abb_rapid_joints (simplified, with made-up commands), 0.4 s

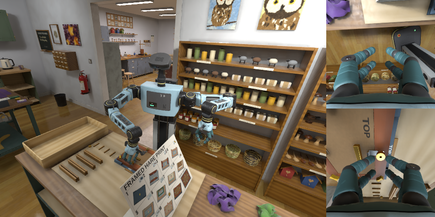R joints 83 12 -94 73 -99 94 -106, 500 -53 74, -4 -20 -98, 98 -20 0, 21, tips 19 -19 131, 19 18 131, -19 19 131, -19 -19 131. L joints 67 101 -56 132 -79 96 -76, 320 372 212, 0 0 -100, -32 -95 0, 21, tips 18 19 131, 19 -19 131, -19 -19 131, -19 19 131. Torso joints 723. Base. Camera 1159 336 787, -87 -25 -42, -29 96 4
T_ROB_R: MoveAbsJ [82.6,11.6,-94.3,73.2,-98.7,93.6,-106.2], v10, fine, tool0;
T_ROB_R: g_MoveTo 21.5;
T_ROB_R: Set_thumb [18.9,-19.3,130.9];
T_ROB_R: Set_index [18.6,18.4,130.5];
T_ROB_R: Set_middle [-18.6,18.5,130.7];
T_ROB_R: Set_ring [-18.6,-19.3,130.7];
T_ROB_L: MoveAbsJ [67.0,101.3,-55.8,132.0,-79.0,95.5,-75.9], v10, fine, tool0;
T_ROB_L: g_MoveTo 21.5;
T_ROB_L: Set_thumb [18.3,18.8,131.3];
T_ROB_L: Set_index [18.6,-18.8,130.9];
T_ROB_L: Set_middle [-18.6,-18.6,130.8];
T_ROB_L: Set_ring [-18.6,19.0,130.8];
Set_torso [723.2];
Set_base [0.0,0.0,0.0];

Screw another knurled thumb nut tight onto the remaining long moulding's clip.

T_ROB_R: MoveAbsJ [85.2,15.8,-98.8,82.4,-104.5,83.6,-157.7], v100, fine, tool0;
T_ROB_R: Set_index [18.6,18.5,130.5];
T_ROB_R: Set_ring [-18.6,-18.5,130.6];
T_ROB_L: g_MoveTo 21.2;
T_ROB_L: Set_thumb [18.2,18.8,131.4];
T_ROB_L: Set_index [18.6,-19.0,130.9];
T_ROB_L: Set_middle [-18.6,-19.0,130.9];
T_ROB_L: Set_ring [-18.6,19.1,130.8];
Set_base [-0.1,0.0,0.0];
